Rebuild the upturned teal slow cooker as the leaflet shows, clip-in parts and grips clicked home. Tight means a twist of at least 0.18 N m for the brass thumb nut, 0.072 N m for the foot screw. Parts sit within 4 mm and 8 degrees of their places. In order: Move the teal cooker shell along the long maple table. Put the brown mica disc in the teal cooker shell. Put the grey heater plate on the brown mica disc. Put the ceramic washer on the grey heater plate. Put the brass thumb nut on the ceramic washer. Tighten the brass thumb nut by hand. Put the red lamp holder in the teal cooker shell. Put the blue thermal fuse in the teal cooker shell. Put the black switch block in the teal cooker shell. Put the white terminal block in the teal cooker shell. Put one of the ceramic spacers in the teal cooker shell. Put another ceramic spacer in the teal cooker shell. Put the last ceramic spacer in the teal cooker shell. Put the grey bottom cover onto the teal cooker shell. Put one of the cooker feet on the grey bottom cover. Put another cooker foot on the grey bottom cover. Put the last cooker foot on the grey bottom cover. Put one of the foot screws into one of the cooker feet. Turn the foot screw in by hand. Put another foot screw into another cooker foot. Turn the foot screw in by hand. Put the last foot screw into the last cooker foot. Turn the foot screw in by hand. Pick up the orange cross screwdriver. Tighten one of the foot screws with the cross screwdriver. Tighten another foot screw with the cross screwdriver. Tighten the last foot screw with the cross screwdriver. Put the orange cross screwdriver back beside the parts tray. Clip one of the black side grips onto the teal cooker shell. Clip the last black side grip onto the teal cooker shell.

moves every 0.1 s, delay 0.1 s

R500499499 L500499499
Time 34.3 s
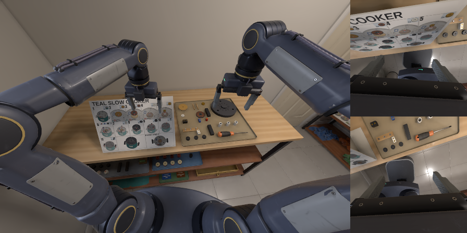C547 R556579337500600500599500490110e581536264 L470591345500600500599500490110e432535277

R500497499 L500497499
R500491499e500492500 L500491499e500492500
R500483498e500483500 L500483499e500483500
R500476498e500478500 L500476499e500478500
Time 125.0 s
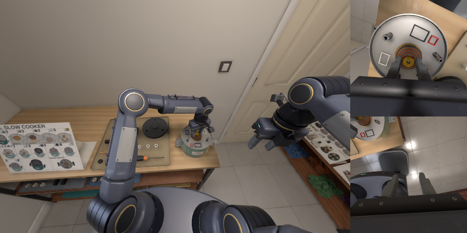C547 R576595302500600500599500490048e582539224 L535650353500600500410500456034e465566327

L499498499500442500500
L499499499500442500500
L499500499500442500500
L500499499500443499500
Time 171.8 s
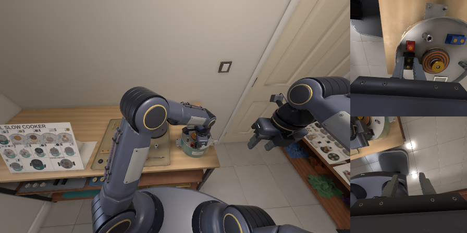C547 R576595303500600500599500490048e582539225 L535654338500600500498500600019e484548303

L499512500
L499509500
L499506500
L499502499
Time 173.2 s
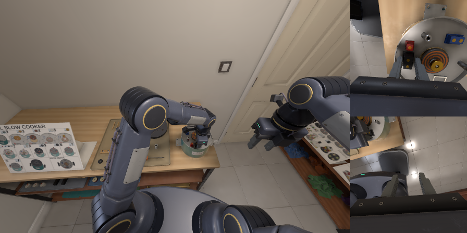C547 R576595303500600500599500490048e582539224 L535654338500600500498500600025e483548302

L498496498
L498490498
L495479498500502500500
L489467499500503500500
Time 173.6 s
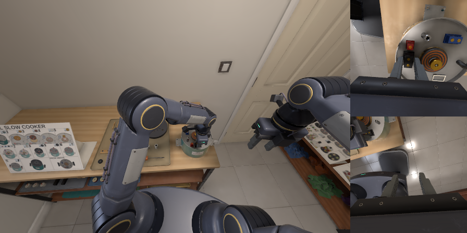C547 R576595302500600500599500490048e582539224 L535651338500600500499500600025e482547301

L477464499500507500504
L462472498500511500500
L451485497500514500500
L446496497500516500500
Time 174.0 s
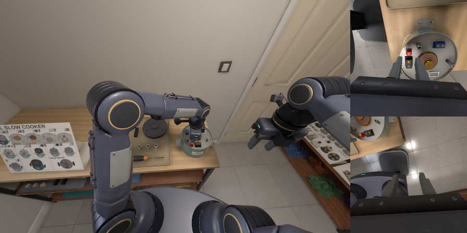C547 R576595303500600500599500490048e582539224 L523638337500600500511500599029e471541296

L445502497500517501500
L444505498500517501500
L445506497500516500500
L444508497500516500500
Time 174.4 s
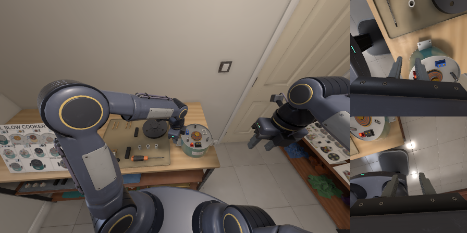C547 R576595303500600500599500490048e582539224 L500639336500600500535500594029e455537292

L446509497500517501500
L446511498500517501500
L447512498500517500500
L446513497499516500500
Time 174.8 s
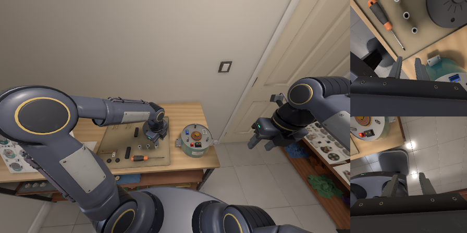C547 R576595303500600500599500490048e582539224 L477644335500600500557500582029e441536287

L446514497500516501500
L446514497500517501500
L447513497500517500500
L446513497500517500500
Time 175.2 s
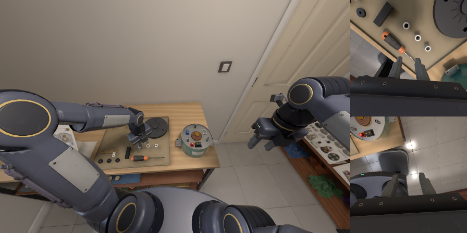C547 R576595303500600500599500490048e582539224 L455650334500600500575500566029e433537283

L447513498500517501500
L448513498500517501500
L447513498500517501500
L447513498501517500500
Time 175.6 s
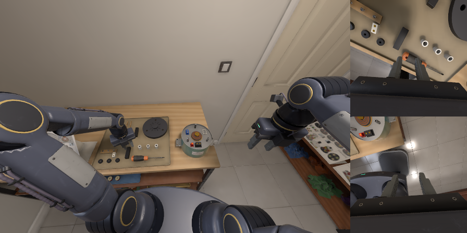C547 R576595303500600500599500490048e582539224 L429656334500600500590500543029e426539282

L449515497500516500500
L449517497500516501500
L459521498500513501500
L471526499501509501500
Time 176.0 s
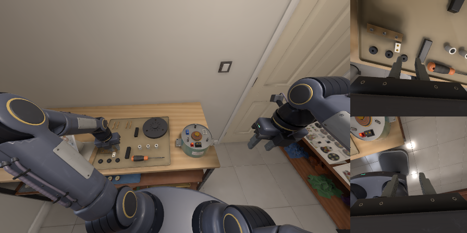C547 R576595303500600500599500490048e583539224 L409664333500600500598500522029e421543287

L484526499500505500500
L494520499500503500500
L499513499
hold
